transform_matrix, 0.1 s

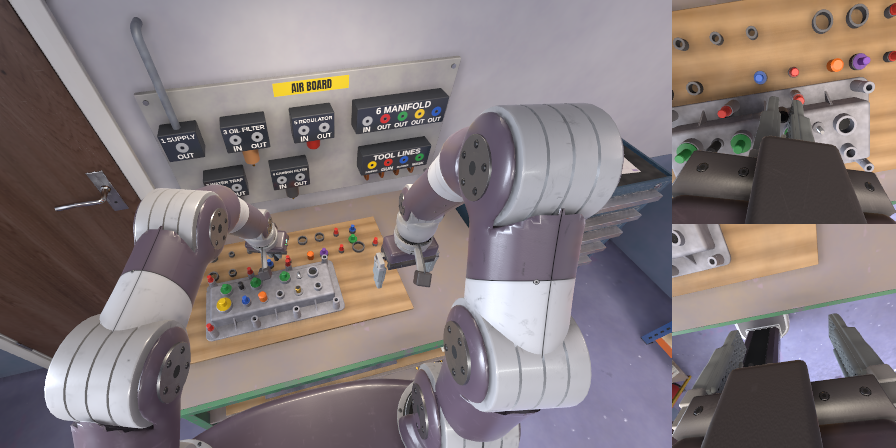R 338 -238 251, 0 0 -100, 0 -100 0, 94. L 551 28 130, 33 -10 -94, -31 -95 0, 13. Base. Camera 18 -19 850, 63 -15 -76, -23 -97 0
right matrix: 1.000 0.000 -0.003 0.338 0.000 -1.000 0.001 -0.238 -0.003 -0.001 -1.000 0.251; gripper: 0.094
left matrix: 0.894 -0.308 0.326 0.551 -0.290 -0.951 -0.103 0.028 0.342 -0.003 -0.940 0.130; gripper: 0.013
base: 0.000 0.000 0.000

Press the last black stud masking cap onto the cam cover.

right matrix: 1.000 0.000 -0.001 0.338 0.000 -1.000 0.000 -0.238 -0.001 0.000 -1.000 0.251
left matrix: 0.859 -0.406 0.313 0.517 -0.382 -0.914 -0.136 -0.012 0.341 -0.003 -0.940 0.129; gripper: 0.000
